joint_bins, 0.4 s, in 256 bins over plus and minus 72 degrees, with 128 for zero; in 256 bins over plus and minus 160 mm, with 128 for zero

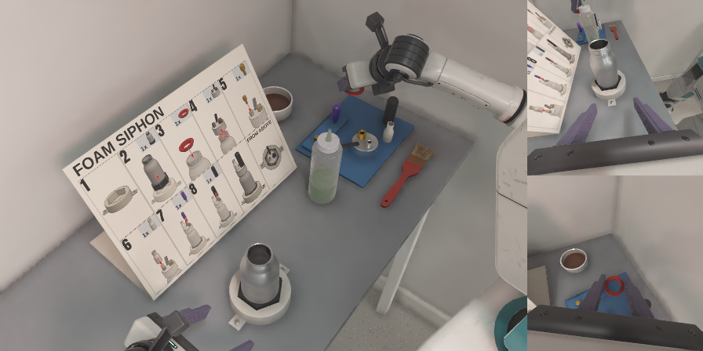R joints 68 45 -55 88 -140 83 52, 672 -355 131, 61 -22 -76, -34 -94 1, 44. L joints 17 64 -20 119 -81 67 -45, 403 178 64, 16 -71 -69, -98 -22 0, 86. Torso joints 378. Base. Camera 77 333 909, 51 -37 -78, -60 -80 -1

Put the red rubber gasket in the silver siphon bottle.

137 125 132 140 143 136 113 76 128 128 128 128 128 128 128 170 128 128 128 128
